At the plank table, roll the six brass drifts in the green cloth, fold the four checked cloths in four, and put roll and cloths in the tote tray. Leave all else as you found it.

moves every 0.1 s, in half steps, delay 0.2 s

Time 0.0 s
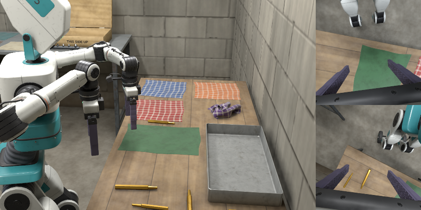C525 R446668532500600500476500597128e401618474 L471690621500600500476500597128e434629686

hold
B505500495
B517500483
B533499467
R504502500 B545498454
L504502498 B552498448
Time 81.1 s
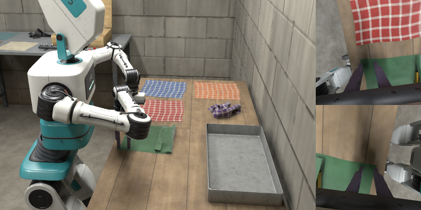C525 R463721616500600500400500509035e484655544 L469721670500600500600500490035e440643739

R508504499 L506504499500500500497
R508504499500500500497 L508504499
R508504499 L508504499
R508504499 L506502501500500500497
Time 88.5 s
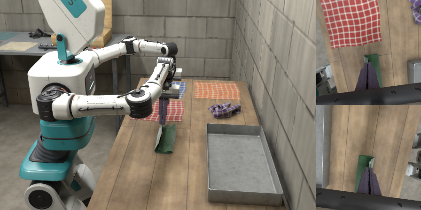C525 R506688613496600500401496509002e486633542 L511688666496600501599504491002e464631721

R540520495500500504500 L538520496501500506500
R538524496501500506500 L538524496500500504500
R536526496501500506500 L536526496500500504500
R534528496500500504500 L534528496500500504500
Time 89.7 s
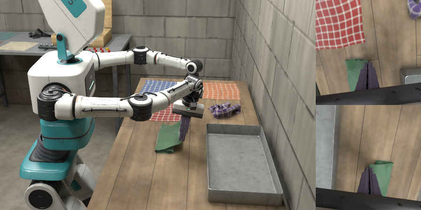C525 R527706610484599502402484509002e486642554 L532706663484599501598516490002e479638701

R502530498 L502530500
R500526498 L500526498
R498524498 L498524498
R498522496 L498520500
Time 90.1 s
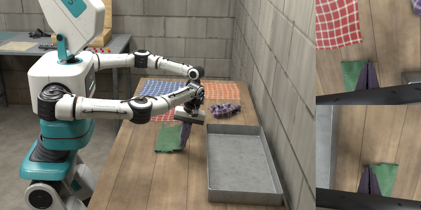C525 R528714609483599502402483509002e485646556 L533714663482598502598518491002e480642698

R498518498 L498518500
L498510500
R500502498
R500500498
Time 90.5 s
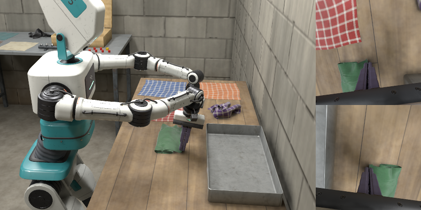C525 R528719609483599502402483509002e485648556 L533719662483598502598517491002e480644698

hold
R500502500498500502518 L500502502500500500518
hold
R500500500500500500500
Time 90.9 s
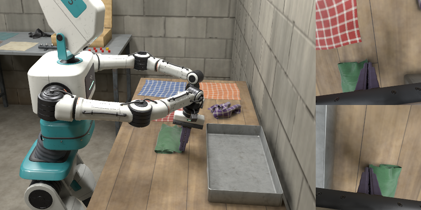C525 R528719609483599502402483509002e485649555 L533718662483598502598517491002e480645698

hold
L500500498
hold
hold
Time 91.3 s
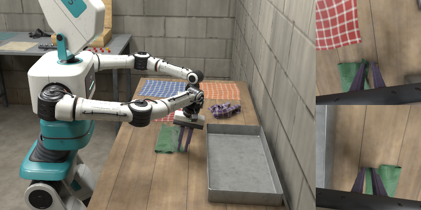C525 R528719609483598502402483509020e485649556 L533719663483598502598517491020e479645699

R500500500
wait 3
R504484500500500498500 L506484499500500498500
R508466497 L508466499
R507450489500500496500e506466483 L505452491500500496500
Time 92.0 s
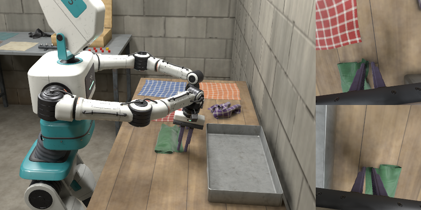C525 R528719609483598502402483509020e485649556 L533719662483598502598517491020e479645698

R506446483499500494500 L500450486499500494500e501472506
R503464488 L499466490e500478504
hold
R500500500
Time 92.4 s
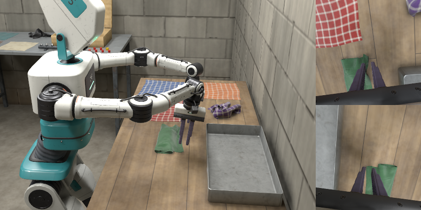C525 R529708606487599501401487509020e486642552 L534708660487599501599514490020e479640699

hold
hold
hold
R489484473503500494500 L481490474499500494540
R477466444507502487500 L460480446499500488540
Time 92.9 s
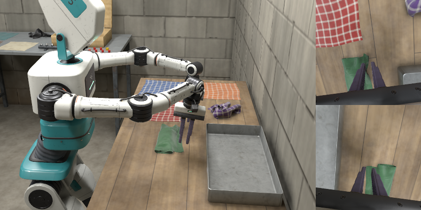C525 R529707606486599501401486509020e486642551 L534708660486599501599514490020e479639699

R470460429507502487500 L448476436501500488540
R466464429507500489500 L448482436499500490540
R464470432507500489500 L451490441497500490540
R458474432507500491500 L454492447499500490535e498490502
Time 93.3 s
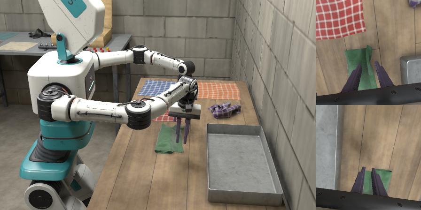C525 R525702597494600505401494509020e485640533 L526705651493600501599507490054e478638703

R452478437507500495500 L459496456
R449482443508500499500 L466502468
R453488455508500501500 L477508478
R460492464506500501500 L484508486
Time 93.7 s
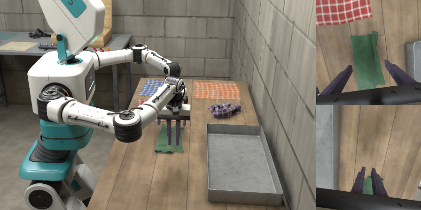C525 R516696582502599511400501509020e477640511 L516703639501600500600499490108e477636704

R467494474506500501500 L487506489
R473496479 L489506493
R486498487502500502500
hold
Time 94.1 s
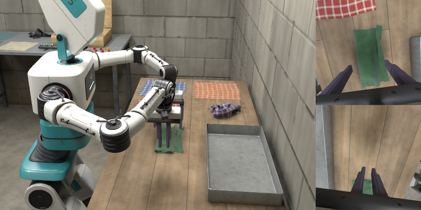C525 R507694574502599516400501509020e469641499 L512704636500600500600500490108e478637702

L500500500
hold
hold
hold
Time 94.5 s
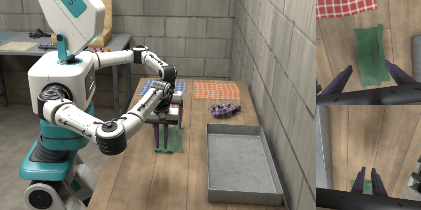C525 R505694573502598517400500510020e468641497 L511705635500600500600500490108e478638702

L500520500
L500538500
L500546500
L500544500
L502538500
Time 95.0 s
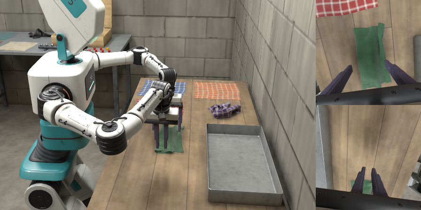C525 R505694573502598517400500510020e468641497 L511709635500600500600500490108e478640702

L500532500
L500524500
L500518500
L500510500
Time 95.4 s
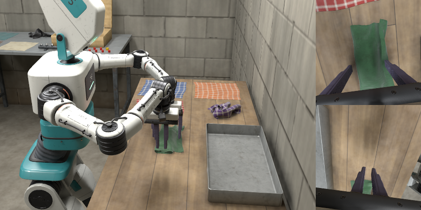C525 R505694573502598517400500510020e468641497 L511717635500600500600500490108e478644702

hold
hold
L500500500500500500496
hold
hold
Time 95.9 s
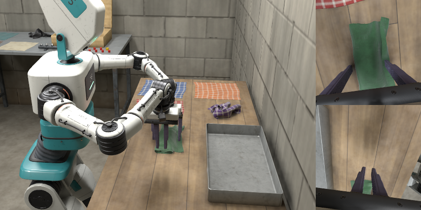C525 R505694573502598517400500509020e468641497 L511720635500600500600500490108e478645702

hold
hold
L500498500500500500496
hold
L500500500500500498496
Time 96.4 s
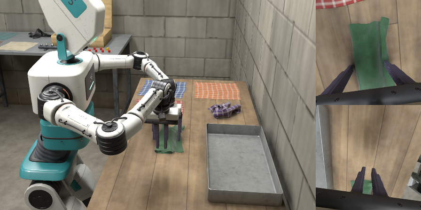C525 R505694573502598517400500509020e468641497 L511720635500600500600500490099e478645702

hold
L500500500500500500496
hold
L500500500500500500496
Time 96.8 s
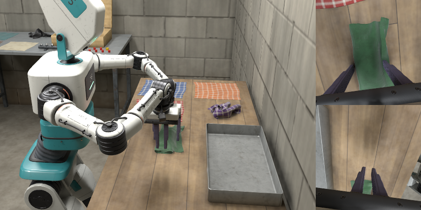C525 R505694573502598517400500509020e468641497 L511720635500600500600500490091e478645702

hold
L500500500500500500496
hold
L502500500500500500496
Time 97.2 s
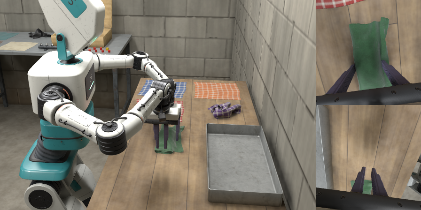C525 R505694573502598517400500510020e468641497 L511720635500600500600500490084e478645702

hold
L500500500500500500496
hold
L500500500500500500496
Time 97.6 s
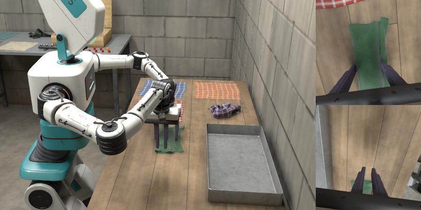C525 R505694573502598517400500510020e468641497 L511720635500600500600500490077e478645702

hold
L500500500500500500496
hold
hold
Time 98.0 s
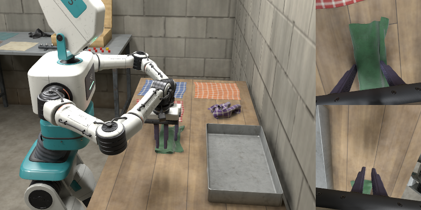C525 R505694573502598517400500510020e468641497 L511720635500600500600500490076e478645702

hold
hold
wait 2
L500500500500500502492
Le500492500
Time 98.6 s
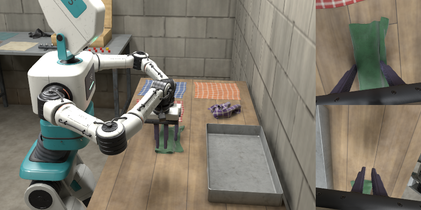C525 R505694573502598517400500510020e468641497 L511720635501600500600500490076e478645702

hold
hold
hold
R500500500
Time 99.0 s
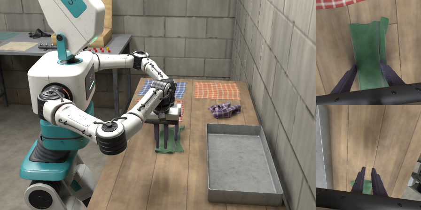C525 R505693573502598517400500509020e468641497 L511720635500600500600500490075e478645702

hold
hold
hold
hold
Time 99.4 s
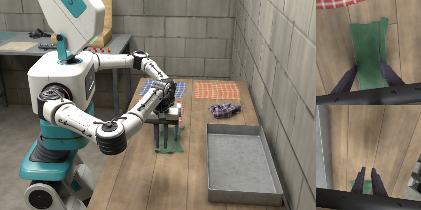C525 R505693573502598517400500509020e468641497 L511720635500600500600500490074e478645702

hold
hold
L500500500
L498496500
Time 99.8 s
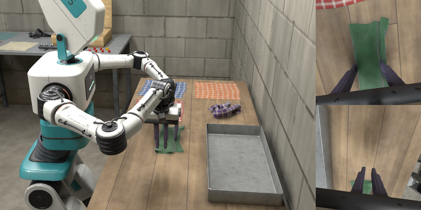C525 R505693573502598517400500509020e468641497 L511720635500600500600500490074e478645702

L498492500500498500492
L498494500500498500492
L498494500
L498490500
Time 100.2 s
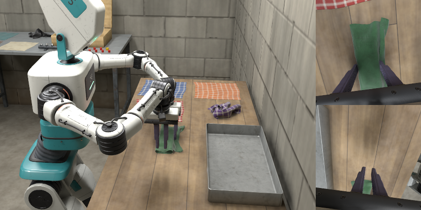C525 R505693573502598517400500510020e468641497 L511718635500600500600500491069e478644702

L498490500
L500492500500500502492
L498492500
L500492500500500500492
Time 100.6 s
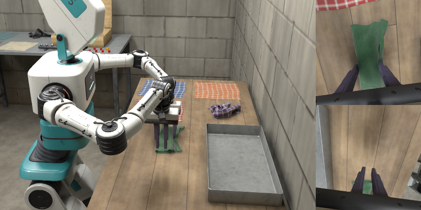C525 R505693573502598517400500510020e468641497 L511717635500600500600500491056e478643702

L500492500
L498492500500500500492
hold
L498498500500500500492
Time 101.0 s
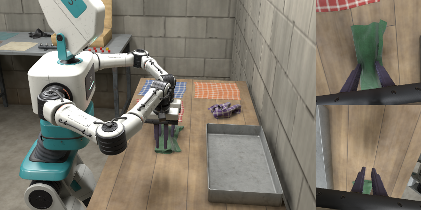C525 R505693573502598517400500510020e468641497 L511715635500600500600500491039e478643702

hold
L500500500500500500492
hold
L500506502500500500492
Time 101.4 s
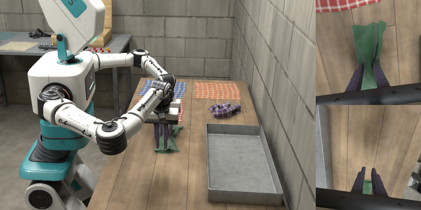C525 R505693573502598517400500509020e468641497 L511714635500600500600500491026e478642703

hold
L498508500500500502492
hold
L494510501500502502494
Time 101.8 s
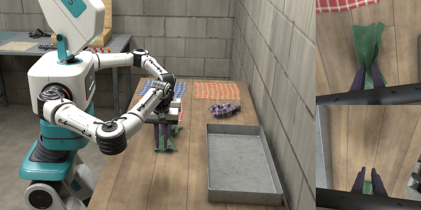C525 R505693573502598517400500509020e468641497 L511714635501600500600499491019e478642703

hold
L494510503500500502496
hold
L494510503500500504496
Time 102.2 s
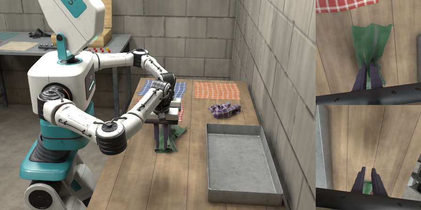C525 R505693573502598517400500509020e468641497 L511713635501600499600499491010e478642703

hold
hold
L492510501502500502500
hold
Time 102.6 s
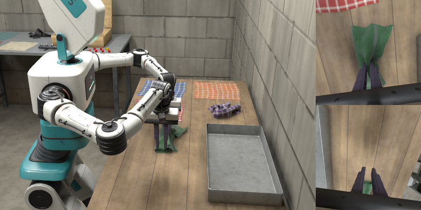C525 R505693572502598517400500510020e468641497 L511713635501600499600499491010e478642703

hold
hold
hold
hold
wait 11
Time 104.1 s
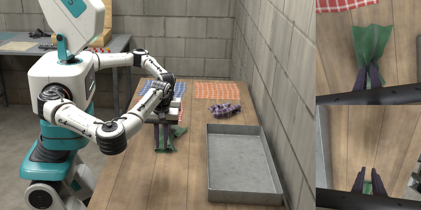C525 R505693573502598517400500509020e468641497 L511713635502600500600498491010e478642703

hold
hold
hold
hold
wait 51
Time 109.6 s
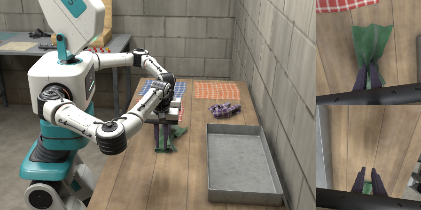C525 R505693573502598517400500510020e468641497 L511713635502600500600498491010e478642703

hold
hold
hold
hold
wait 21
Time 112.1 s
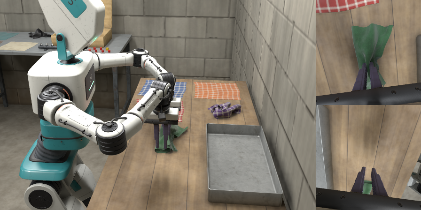C525 R505693573502598517400500510020e468641497 L511713635502600500600498491010e478642703

hold
hold
hold
hold
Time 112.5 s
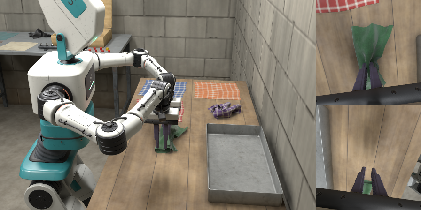C525 R505693573502598517400500509020e468641497 L511713635502600500600498491010e478642703

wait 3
L494506503
L492500503
L492494501
L494490501
L496486500500500502496
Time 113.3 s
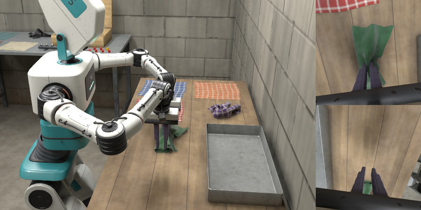C525 R505694573502598517400500510020e468641497 L511713635501600500600499491009e478642703

L498484500
L500482500
L498480500e498484504
L496478500500500500497
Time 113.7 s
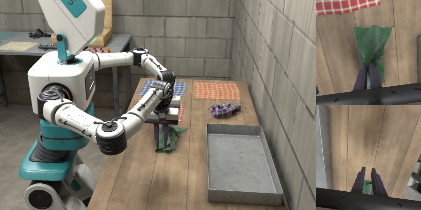C525 R505693573502598517400500509020e468641497 L510710635500600500600500491009e478641703

L494480501
L494480501
L492480499
L490482499
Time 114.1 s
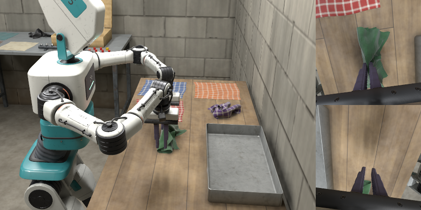C525 R505693573502598517400500509020e468641497 L509706635500600500600500491008e477638704

L490484501
L490484501
L490486501
L490488501
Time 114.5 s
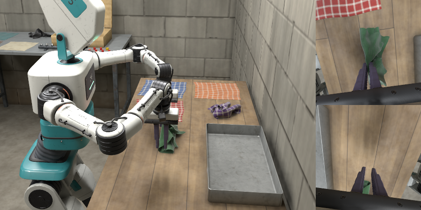C525 R505693573502598517400500509020e468641497 L507702635500600500600500491008e477636704

L488486501
L490486501
L492488499500500500497
L492490499
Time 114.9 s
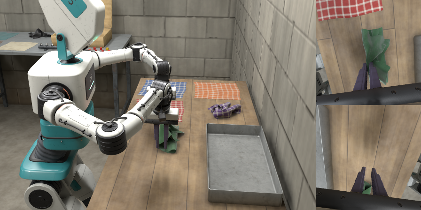C525 R505693573502598517400500510020e468641497 L505700636500600500600500491008e476635705

L492490501
L494494501
hold
L498498500
